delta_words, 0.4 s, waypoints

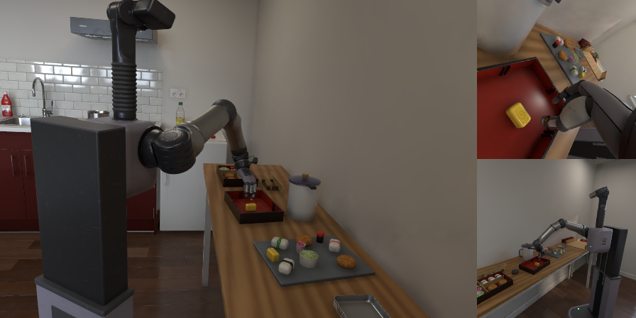R 76 477 1277, 0 100 0, 45 1 -89, 18, tips 13 18 105, 13 60 105, 5 36 63, -8 34 56. Base. Camera 557, 2 25 97, 100 -7 0

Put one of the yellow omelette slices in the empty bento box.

R down 1 away 3 tipaway 0t500500500i500500500m500500500r500500499 B560576417
